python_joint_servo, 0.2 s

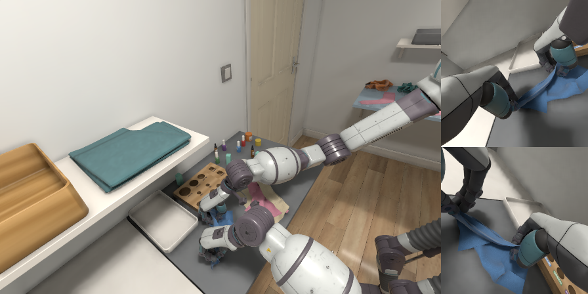R joints 66 3 -44 69 18 -65 22, 857 112 18, -1 0 -100, 95 33 -1, 3, tips 22 51 149, 29 71 152, 6 77 152. L joints 50 33 -28 97 19 -72 35, 798 265 55, 6 1 -100, -99 -11 -6, 0, tips 19 -53 150, 25 -70 154, 6 -66 153. Torso joints 483. Base. Camera 624 604 755, 27 -78 -57, -96 -27 -9
right.servo_j([1.144, 0.050, -0.761, 1.196, 0.306, -1.142, 0.383])
right.gripper.move(0.003)
right.move_thumb(0.022, 0.051, 0.149)
right.move_index(0.029, 0.071, 0.152)
right.move_middle(0.006, 0.077, 0.152)
left.servo_j([0.868, 0.569, -0.486, 1.689, 0.326, -1.251, 0.611])
left.gripper.move(0.000)
left.move_thumb(0.019, -0.053, 0.150)
left.move_index(0.025, -0.070, 0.154)
left.move_middle(0.006, -0.066, 0.153)
torso.move(0.483)
base.move(0.000, 0.000, 0.000)

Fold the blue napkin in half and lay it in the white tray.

right.servo_j([1.144, 0.049, -0.762, 1.191, 0.306, -1.139, 0.383])
right.gripper.move(0.010)
right.move_thumb(0.022, 0.045, 0.151)
right.move_index(0.029, 0.073, 0.153)
right.move_middle(0.006, 0.077, 0.153)
left.servo_j([0.869, 0.568, -0.486, 1.687, 0.327, -1.251, 0.610])
left.move_thumb(0.026, -0.082, 0.136)
left.move_index(0.029, -0.046, 0.143)
left.move_middle(0.007, -0.057, 0.148)
